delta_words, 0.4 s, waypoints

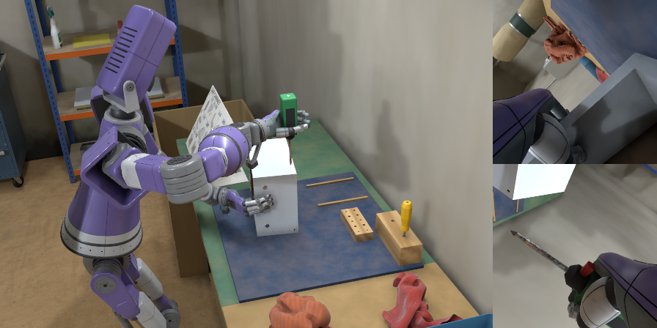R 127 697 1442, 100 4 3, -4 7 100, 0, tips 16 46 119, 21 59 121, 5 49 123, -12 60 121. L 10 1012 1544, 98 -17 7, -8 -1 100, 9, tips 15 -32 124, 21 -56 126, 4 -56 124, -12 -57 121. Base. Camera 1999, -3 49 87, 100 6 0

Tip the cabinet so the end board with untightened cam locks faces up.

R up 1 tipaway 0t502535477i500495499m500487493r500496498 L right 1 up 28 away 4 tipnear 7 ccw 1 tipright 1 close 9t507453472i498530483m501514492r501508497 B500500500
